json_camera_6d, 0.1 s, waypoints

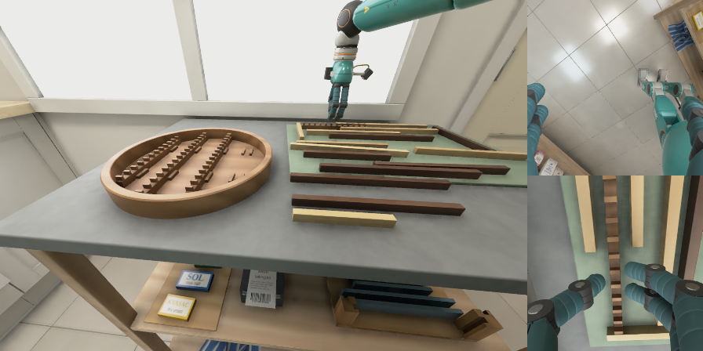R 224 -196 570, 0 84 54, -9 53 -84, 18, tips 0 -18 145, 12 17 147, -12 17 146. L -433 26 -257, 1 84 54, 69 -39 60, 126, tips 0 75 145, 12 -74 147, -12 -74 147. Base. Head -46 33. Camera 196, 0 -84 -54
{"right": {"position": [0.224, -0.196, 0.570], "rotation": [0.996, 0.046, -0.074, -0.087, 0.534, -0.841], "gripper": 0.018, "thumb": [0.000, -0.018, 0.145], "index": [0.012, 0.017, 0.147], "middle": [-0.012, 0.017, 0.146]}, "left": {"position": [-0.433, 0.026, -0.257], "rotation": [-0.719, -0.372, 0.587, 0.695, -0.392, 0.603], "gripper": 0.126, "thumb": [0.000, 0.075, 0.145], "index": [0.012, -0.074, 0.147], "middle": [-0.012, -0.074, 0.147]}, "base": [0.000, 0.000, 0.000], "head": [-0.800, 0.567]}

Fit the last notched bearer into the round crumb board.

{"right": {"position": [0.225, -0.180, 0.581], "rotation": [0.996, 0.051, -0.077, -0.092, 0.535, -0.840], "gripper": 0.019, "thumb": [0.000, -0.019, 0.146], "index": [0.012, 0.017, 0.147], "middle": [-0.012, 0.017, 0.147]}, "left": {"position": [-0.433, 0.026, -0.256], "rotation": [-0.719, -0.372, 0.587, 0.695, -0.392, 0.603], "gripper": 0.126, "thumb": [0.000, 0.075, 0.145], "index": [0.012, -0.074, 0.147], "middle": [-0.012, -0.074, 0.147]}, "base": [0.000, 0.000, 0.001], "head": [-0.799, 0.567]}
